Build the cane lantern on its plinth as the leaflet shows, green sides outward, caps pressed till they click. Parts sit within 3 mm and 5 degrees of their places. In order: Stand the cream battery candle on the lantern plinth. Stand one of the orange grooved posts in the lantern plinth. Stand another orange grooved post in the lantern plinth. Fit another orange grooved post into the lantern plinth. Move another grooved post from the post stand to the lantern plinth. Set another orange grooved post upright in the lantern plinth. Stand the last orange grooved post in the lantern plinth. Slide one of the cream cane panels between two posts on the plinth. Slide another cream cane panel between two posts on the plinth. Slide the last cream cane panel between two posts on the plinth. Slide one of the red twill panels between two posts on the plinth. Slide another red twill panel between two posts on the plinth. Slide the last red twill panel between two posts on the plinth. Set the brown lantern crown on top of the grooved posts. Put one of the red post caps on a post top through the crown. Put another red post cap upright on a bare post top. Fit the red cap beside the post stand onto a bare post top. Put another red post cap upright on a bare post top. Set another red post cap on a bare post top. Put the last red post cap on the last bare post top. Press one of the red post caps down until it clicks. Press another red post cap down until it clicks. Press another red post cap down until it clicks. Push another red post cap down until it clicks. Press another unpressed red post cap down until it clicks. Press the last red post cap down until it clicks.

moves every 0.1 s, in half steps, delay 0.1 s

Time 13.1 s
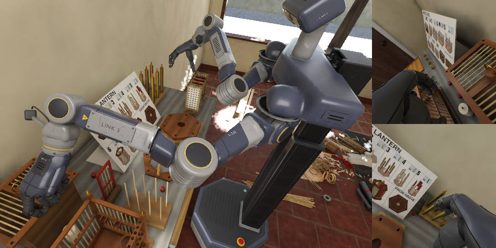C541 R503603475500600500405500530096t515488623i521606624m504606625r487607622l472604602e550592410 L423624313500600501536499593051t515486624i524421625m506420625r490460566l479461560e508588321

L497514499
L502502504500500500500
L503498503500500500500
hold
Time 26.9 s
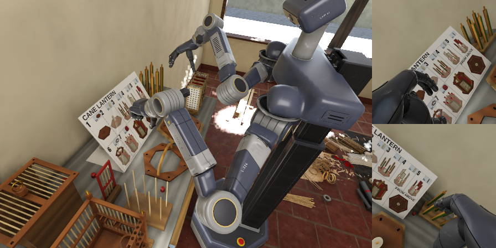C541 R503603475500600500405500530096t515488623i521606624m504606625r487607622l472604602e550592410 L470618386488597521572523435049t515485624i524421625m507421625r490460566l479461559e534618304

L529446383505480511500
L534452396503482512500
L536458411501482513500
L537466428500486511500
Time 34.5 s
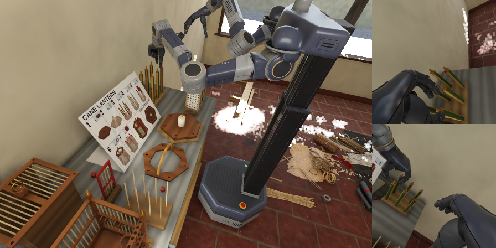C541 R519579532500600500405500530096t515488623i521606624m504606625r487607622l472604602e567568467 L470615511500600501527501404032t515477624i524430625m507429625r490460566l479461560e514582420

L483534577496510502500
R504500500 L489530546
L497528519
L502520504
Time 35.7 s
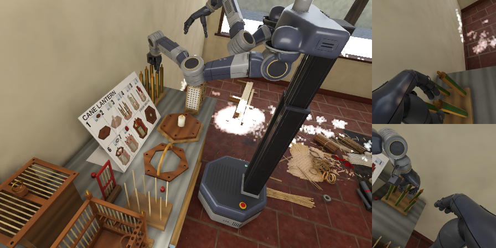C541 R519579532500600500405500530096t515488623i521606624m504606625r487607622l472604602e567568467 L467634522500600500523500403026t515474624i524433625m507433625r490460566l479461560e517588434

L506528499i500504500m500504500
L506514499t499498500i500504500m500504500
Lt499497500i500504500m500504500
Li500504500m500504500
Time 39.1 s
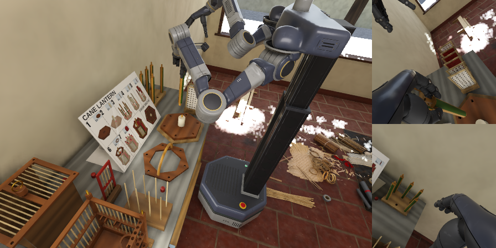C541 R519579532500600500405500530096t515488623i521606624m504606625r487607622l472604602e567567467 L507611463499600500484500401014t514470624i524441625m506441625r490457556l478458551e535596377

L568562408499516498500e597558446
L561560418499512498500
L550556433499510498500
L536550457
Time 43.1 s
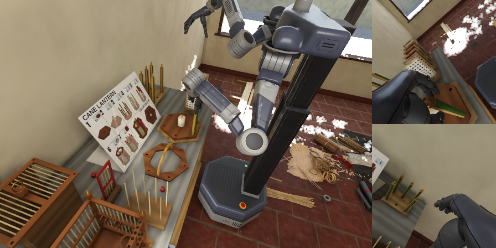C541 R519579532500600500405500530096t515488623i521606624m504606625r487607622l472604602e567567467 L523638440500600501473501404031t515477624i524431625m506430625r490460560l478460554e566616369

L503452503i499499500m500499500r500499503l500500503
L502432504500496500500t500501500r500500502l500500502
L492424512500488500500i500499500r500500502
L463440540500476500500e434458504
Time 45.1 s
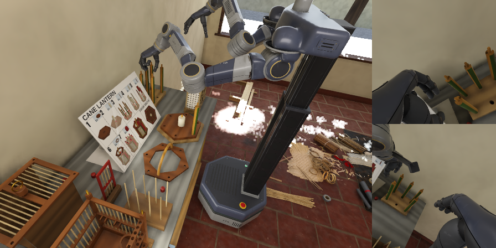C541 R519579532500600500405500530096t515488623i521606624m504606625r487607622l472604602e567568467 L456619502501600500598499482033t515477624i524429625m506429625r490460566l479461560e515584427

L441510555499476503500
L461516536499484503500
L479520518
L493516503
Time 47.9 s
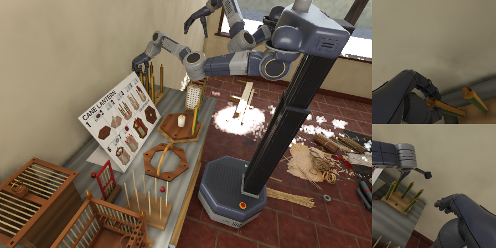C541 R519579532500600500405500530096t515488623i521606624m504606625r487607622l472604602e567568467 L446633511500600500600500495014t515470624i523442626m506440625r490460561l479461555e519585444

L529436466500514500500r500499497l500499498
L543428443500522500500t500491498m500505498
L554424427500530500500t500490498m500506498l500499498
L559422425499540498500t500489497i499505498r499499499e493496392
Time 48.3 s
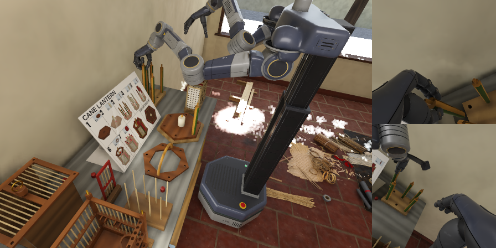C541 R519579532500600500405500530096t515488623i521606624m504606625r487607622l472604602e567568467 L453616500499600501598501479014t515470624i523442626m506440625r490459558l479460552e515584425

L560422422499550498500m500507497r499499499l500499499
L562426421497556499500t500489497l500499499
L564440421499560498500r500499499
L563458419499562498500
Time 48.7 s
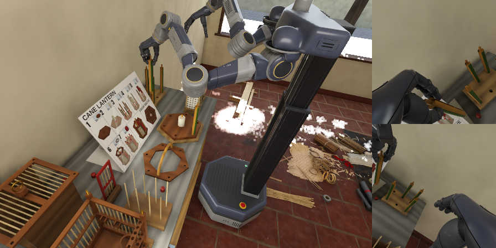C541 R519579532500600500405500530096t515488623i521606624m504606625r487607622l472604602e567568467 L466601482499600500582501443013t515470624i523443625m506440625r490458557l478458551e517584403

L563480417499564498500
L564500416499564498500
L564522416499564498500e547542432
R503500503 L564540416499564498500e553548441
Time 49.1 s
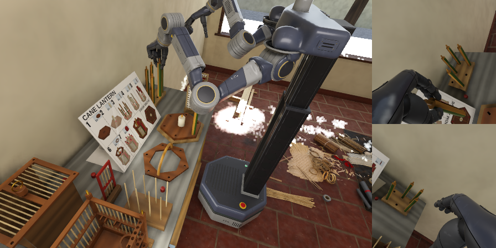C541 R519579532500600500405500530096t515488623i521606624m504606625r487607622l472604602e567568467 L480601463499600500547500412013t515470624i523443625m506440625r490458556l478458551e526591386

L563558419501560497500e561558450
L562570421501554497500
L560578422499544498500
L557576426499536498500
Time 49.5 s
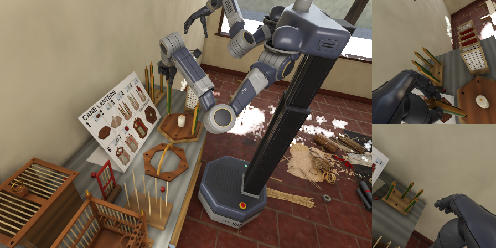C541 R519579532500600500405500530096t515488623i521606624m504606625r487607622l472604602e567567467 L491613447499600500512500401013t515470624i523443625m506440625r490458556l478458551e537601378

L549570440499528498500
L538562456499520498500
L522550475e530520494
L509536492500504500500
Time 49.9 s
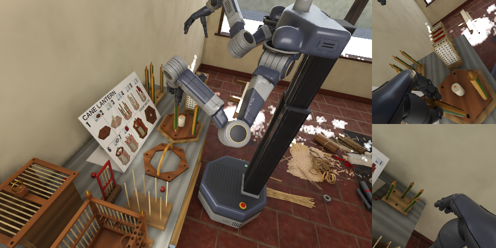C541 R519579532500600500405500530096t515488623i521606624m504606625r487607622l472604602e567568467 L500628435500600500494500400013t515470624i523443625m506440625r490458556l478458551e553613373

L504518498t500490498i500503499m500506498
Lt500492498i500502499m500505498
L503500503
hold
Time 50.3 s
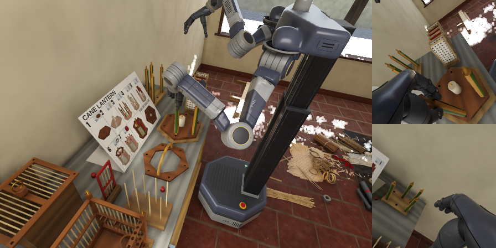C541 R519579532500600500405500530096t515488623i521606624m504606625r487607622l472604602e567568467 L500631435500600500493500400014t515470625i524442625m506440626r490458556l478458551e554614373

hold
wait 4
L503500503499502503500t500491497i499503499m500506497
L506502504498504505500
Lm500507497
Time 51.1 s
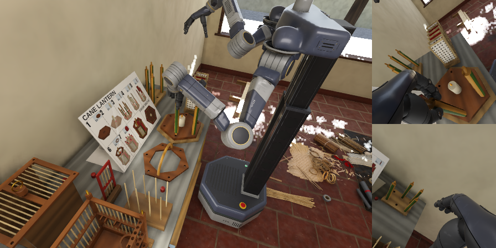C541 R519579532500600500405500530096t515488623i521606624m504606625r487607622l472604602e567568467 L500631435498600499492499400013t515470624i524442625m506440625r490458556l478458551e554614373

hold
hold
L503502503
L504504505t500490497
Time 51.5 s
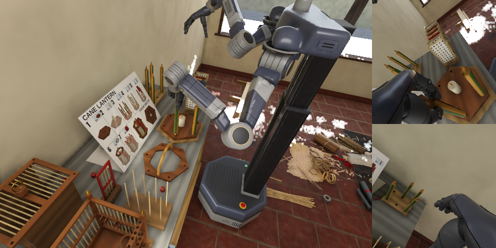C541 R519579532500600500405500530096t515488623i521606624m504606625r487607622l472604602e567568467 L500631435498600499491499400014t515470624i524442625m507440625r490458556l478458551e554614374

L506508504
L505510502
L503510501i499504499
L503510501t500489497
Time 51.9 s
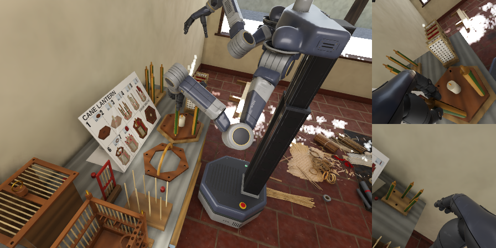C541 R519579532500600500405500530096t515488623i521606624m504606625r487607622l472604602e567568467 L501633435498600499491499400013t515470624i524442625m507440625r490458556l478458551e555615374

L504510500
L504512500501500502500m499508497
L503512501
L503510501500502500500
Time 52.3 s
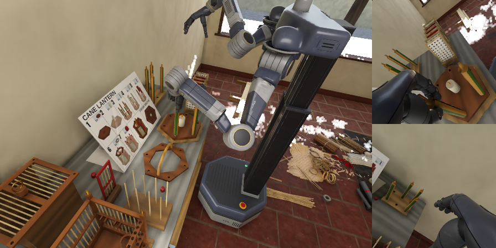C541 R519579532500600500405500530096t515488623i521606624m504606625r487607622l472604602e567568467 L501636435497600500491500400013t515470624i524443625m506440625r490458556l478458551e557617375

L504510498
L504508500
hold
hold
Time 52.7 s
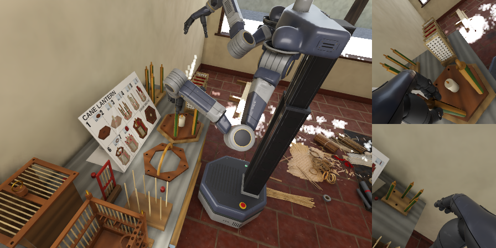C541 R519579532500600500405500530096t515488623i521606624m504606625r487607622l472604602e567568467 L501637435497600500491500400013t515470624i523443625m506440625r490458556l478458551e557617375

L503502501t500492498i500502499m500505498
L503504501t500498500i500501500m500502500
Lt500501500i500499500m500499500
Lt500502500i500497500m500498500
Lt500503500i500496500m500497500
Lt500504500i500494500m500495500
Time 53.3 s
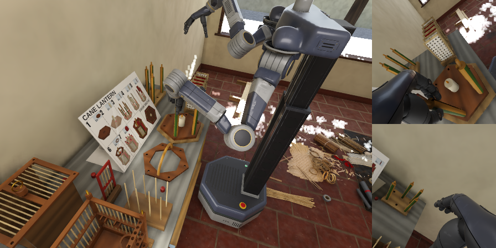C541 R519579532500600500405500530096t515488623i521606624m504606625r487607622l472604602e567568467 L501638435497600500491499400016t515472624i524442625m506438626r490458556l478458551e557617375

Lt500506500i500491500m500492500r500502503l500501501
Lt500503500i500492500r500502506l501502505
Lr500502505l500501504
R503498503 Ll500501503
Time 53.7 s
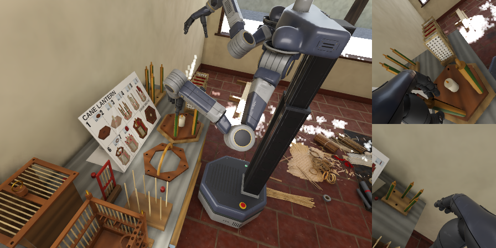C541 R519579532500600500405500530096t515488623i521606624m504606625r487607622l472604602e567568467 L501638435497600500491499400030t515477624i524432625m506431626r490459559l478460553e557617375

R503478503 Lr500500502l501502503
R505452502 Lr500500502l501501503
R505442502e498454505 Lr500500502
R505448502e496468506 Lr500500502
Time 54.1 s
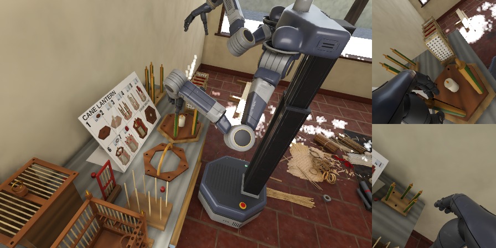C541 R519572532500600500405500530096t515488623i521606624m504606625r487607622l472604602e566561469 L500638435498600500491500400031t515477624i524430625m506430626r490460563l479462558e557617375

R504468500 Lr500500502l500500502
R503490503
hold
L503500503
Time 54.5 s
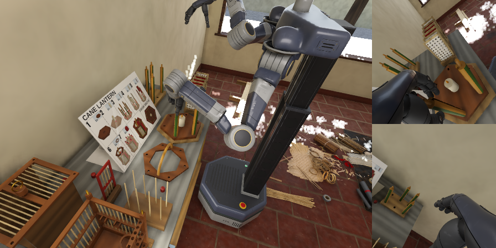C541 R519566532500600500405500530096t515488623i521606624m504606625r487607622l472604602e565559470 L500638435498600500491500400031t515477624i524430625m506430626r490460566l478461560e557617375

hold
hold
R505502502
R508502503
hold
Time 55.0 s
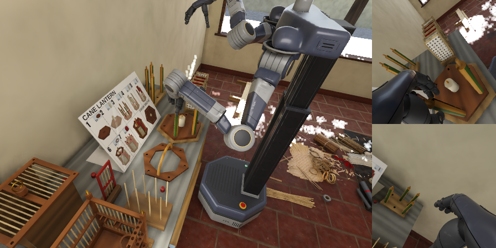C541 R519567532500600500405500530096t515488623i521606624m504606625r487607622l472604602e565559470 L500638435497600500491500400031t515477624i524430625m506430626r490460566l478461560e557617375

hold
hold
R505502507
R507510517497498499500
R512522534495494498500
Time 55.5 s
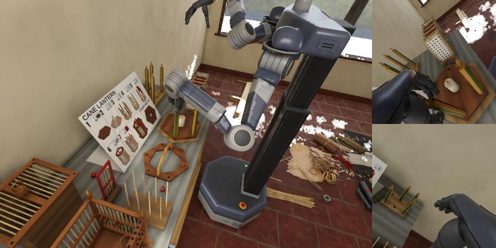C541 R520568533501600500404501529096t515488623i521606624m504606625r487607622l472604602e564559470 L501638435497600500491500400031t515477624i524430625m506430626r490460566l478461560e557617375

R518534553495492498500
R525544570493488499500
R534552581490486502500
R544558588490486507500e460486565
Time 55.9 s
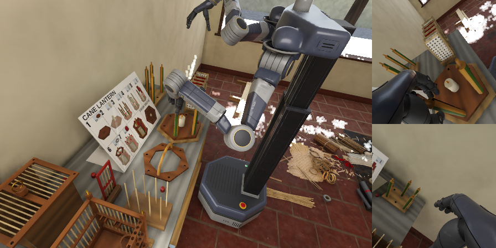C541 R524575545502600495403503522096t515488623i521606624m504606625r487607622l472604602e559557477 L500638435497600500491500400031t515477624i524430625m506430626r490460566l478461560e557617375

R553560588492486512500e464480574
R560560585494486516500e467480581
R562558580498490520500e473482585
R564554573504492524500e481484582
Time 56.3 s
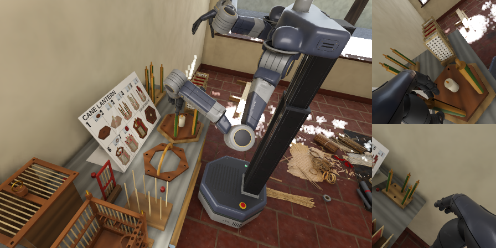C541 R535590565491599488401492512096t515488623i521606624m504606625r487607622l472604602e549550502 L500638435497600500491500400031t515477624i524430625m506430626r490460566l478461560e557617375

R564548564509496527500e488484579
R560542555511500526500e496482571
R554534545514502522500e502484560
R548526536514502518500e502488547
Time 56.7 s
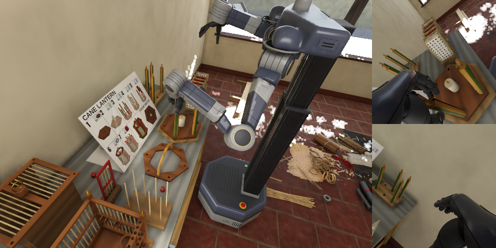C541 R547599577472596496404472509096t515488623i521606624m504606625r487607622l472604602e547546522 L501638435497600500491500400031t515477624i524430625m506430626r490460566l478461560e557617375

R539520529513504514500e506488534
R528514521511504511500e504492516
R518508512e500498496
R509504505503500501500e499496483
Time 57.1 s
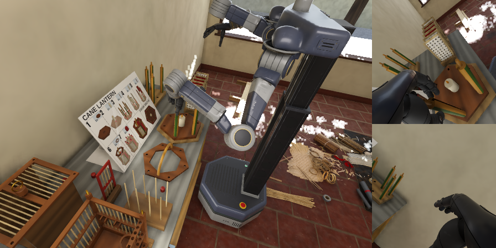C541 R552601582464593504407464509096t515488623i521606624m504606625r487607622l472604602e548544532 L501638435497600500491500400031t515477624i524430625m506430626r490460566l478461560e557617375

R505502502500500500500e497498477
hold
hold
hold
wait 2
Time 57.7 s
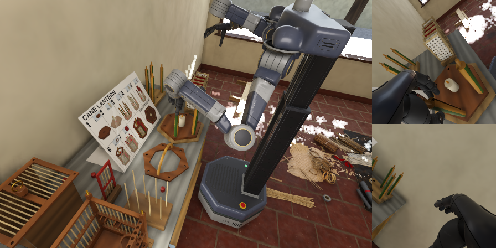C541 R552601582464593504407464509096t515488623i521606624m504606625r487607622l472604602e548544532 L500638435497600500491500400031t515477624i524430625m506430626r490460566l478461560e557617375

Ri501500500r500494501l500499500
Ri502500500m501500500r500467498l502482507
Rm502500500r502439474l505451500
Ri502500500m502500500r502446453l507438474
Rr504471452l505458454
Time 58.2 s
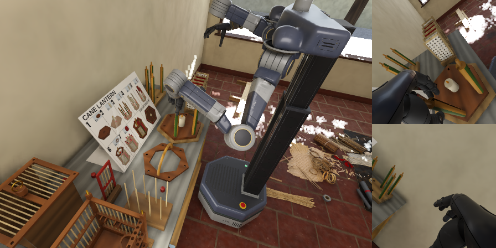C541 R552601582464593504407464509096t515488623i523605624m505606625r486568617l473581609e548544532 L501638435497600500491500400031t515477624i524430625m506430626r490460566l478461560e557617375

Rr502494474l503487462
Rr500499492l501500483
Rr500500495l501500494
R494504496t500507501i500490501m500492500l500500496 L503490501
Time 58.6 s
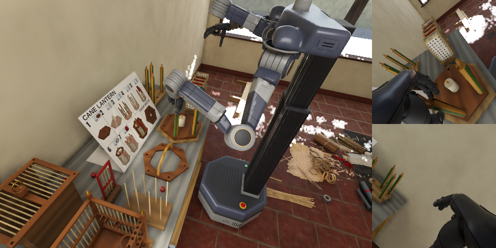C541 R552601582464593504407464509096t515488623i524605624m506606625r490540570l479539563e548544532 L501638435497600500491500400031t515477624i524430625m506430626r490460566l478461560e557617375

R471510484t500512501i500485501m500488500 L503470501
R444514470499500498500t500512501i500487500m500488500l500500499 L503446497503496501500
R421516457499500494500t500512500i500489500m500488500e504496372 L502424488504488500500e478470483
R405516449499498492500t500513500i500488500m500488500e516496359 L501416478508474499500e489472479
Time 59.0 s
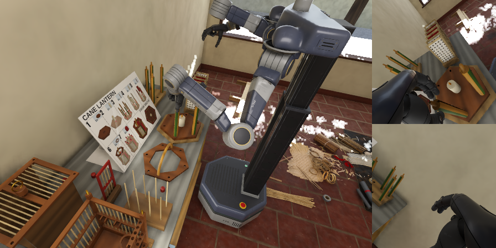C541 R543603577465594504407465509077t515500624i524590625m506594625r490540566l479539560e548544516 L500629434497600501493501400031t515477624i524430625m506430626r490460566l478461560e555613373

R393516443499498492500t500513500i500488500m500488500e525504364 L500416470514458498500e510484478
R388518441500498489500t500512500i500488500m500488500e528530371 L501424467520446500500e527498482
R388520441499498487500t500511500i500495500m500488500e528544386 L500436470519442503500
R386520442500498485500t500509500i500495500m500495500 L501446471519442505500
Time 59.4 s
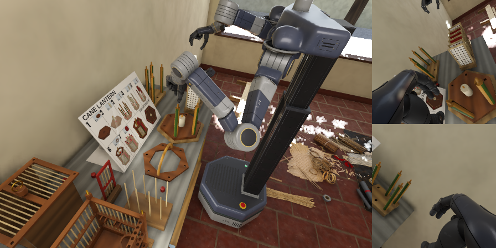C541 R522607566472596502404472508049t515514624i524576625m506580625r490540566l479539560e551546497 L500614429496599510521510403031t515477624i524430625m506430626r490460566l478461560e558612369

R384520443500498485500t500502500i500497500m500495500 L501452471518442507500
R386520442500498485500t500503500i500497500e516524461 L500458465517442508500
R386518442500498485500t500504499i500497499m500496499r500501499e506522482 L500462454515444511500
R386518442500498485500t500502500i500499500m500499500r500501500e496524500 L499474446514448512500
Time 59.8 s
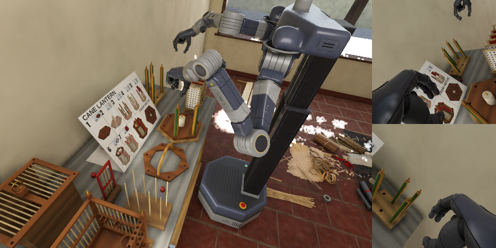C541 R497611552484599501401484506036t515521624i524571625m506572625r490540566l479539560e556552484 L499603422485597519559525423031t515477624i524430625m506430626r490460566l478461560e567616368

R386520442499498487500e487530514 L497494441511456511500
R386520442500498489500e480536526 L496508445508468508500
R389520443501498491500 L499512461504480505500
R397520448501498493500 L501510478501488502500
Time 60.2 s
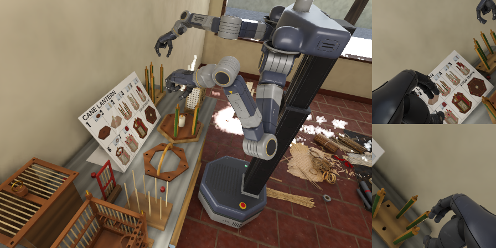C541 R472615539495600500400495504033t515523624i524570625m506571625r490540566l479539560e554557485 L497600409471593520579536450031t515477624i524430625m506430626r490460566l478461560e577622372

R415520458499500494500 L502506490
R440522471 L503502497e491506508
R472526486500500500500 L503500501501500502500
R494524496
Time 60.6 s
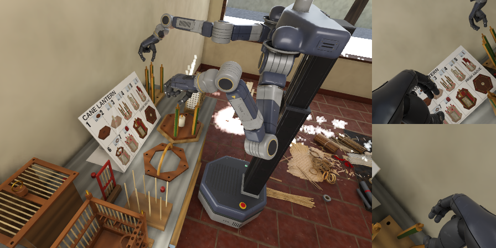C541 R451620528500600500400500503033t515523624i524570625m506571625r490540566l479539560e549565496 L496602405469593519581537454031t515477624i524430625m506430626r490460566l478461560e579625375

R503512503
hold
hold
hold
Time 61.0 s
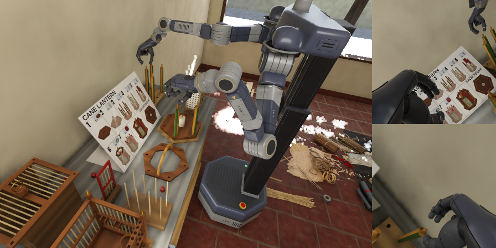C541 R450623527500600500400500503033t515523624i524570625m506571625r490540566l479539560e548566496 L496602405468593519581537454031t515477624i524430625m506430626r490460566l478461560e579625375

hold
hold
hold
R505498502
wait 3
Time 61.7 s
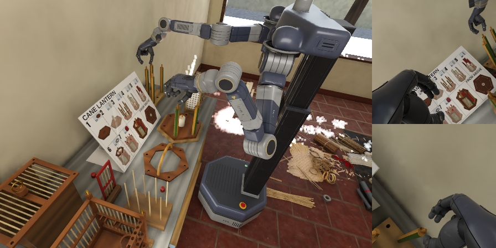C541 R450623528500600500400500503033t515523624i524570625m506571625r490540566l479539560e548566497 L496602405468593519581537454031t515477624i524430625m506430626r490460566l478461560e579625375

R508522503
R508544503t500504500i500495500m500496500
R507556501t500505500m500495500
R507554501t500505500i500495500m500495500e496530521
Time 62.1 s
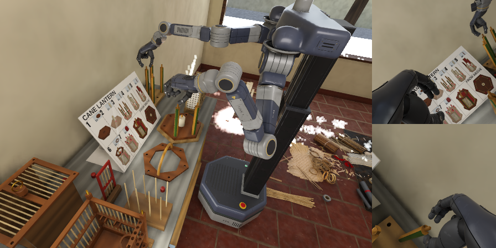C541 R450631528500600500400500503026t515526624i524567626m506568625r490540566l479539560e548571497 L496602405468593519581537454031t515477624i524430625m506430626r490460566l478461560e579625375

R507542501t500505500i500494500m500495500
R507526501t500504500i500495500m500495500
R507514501t500504500i500494500m500495500
R508504503t500505500i500494500m500495500
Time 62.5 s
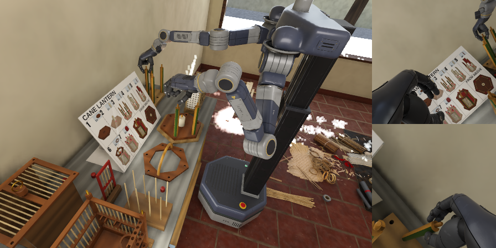C541 R450638527500600500400500503017t515530625i524561626m506563626r490540566l479539560e548573498 L496602405468593519581537454031t515477624i524430625m506430626r490460566l478461560e579625375

Rt500500499i500496500m500500499
Rt500505498i499499499m500498498r500500499
Rt501510497i499498498m500496498r500500497l500501498
Rl501500497
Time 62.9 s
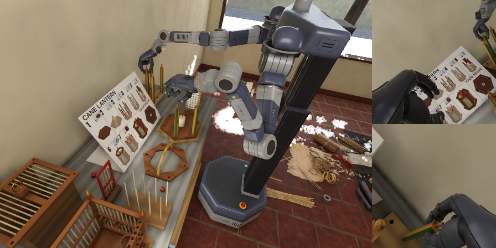C541 R450638528500600500400500503014t515531624i524559625m506562625r490540565l479539559e548573498 L496602405468593519581537454031t515477624i524430625m506430626r490460566l478461560e579625375

Rt501508498i499497499r500500497l501500497
Rt500507498r500500497l501501498
Ri499496499m500495498r500500497l500500498
Rr500500497l500500498
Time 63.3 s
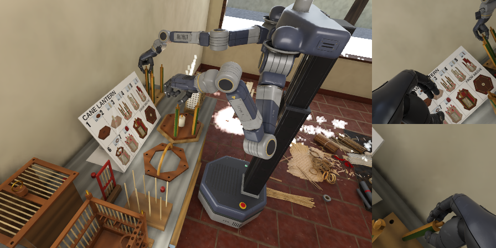C541 R450638528500600500400500503014t515532624i524559625m506562625r490540561l479540556e548573498 L496602405468593519581537454031t515477624i524430625m506430626r490460566l478461560e579625375

R506498499
Rt500508498r500501497l500501498
hold
R507498501
